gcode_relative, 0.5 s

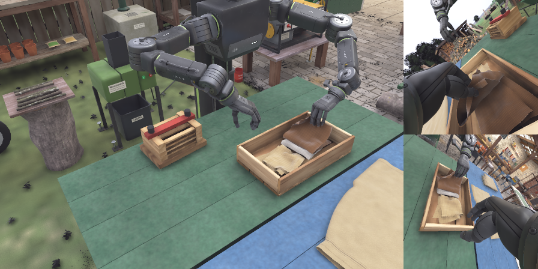R 492 -340 231, 0 0 -100, 57 82 0, 34, tips 12 16 105, 18 62 105, 4 63 105, -10 63 102, -23 65 92. L 537 -22 115, -2 -32 -95, 5 95 -32, 0, tips 13 -32 106, 19 -44 106, 5 -42 107, -11 -39 103, -24 -39 92. Base. Camera 1135 -944 858, -66 45 -60, 60 80 -6

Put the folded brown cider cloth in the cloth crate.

T2 G91 G1 X-1.6 Y10.4 Z-7.0 A-14.0 B0.8 C-1.1 S0.0
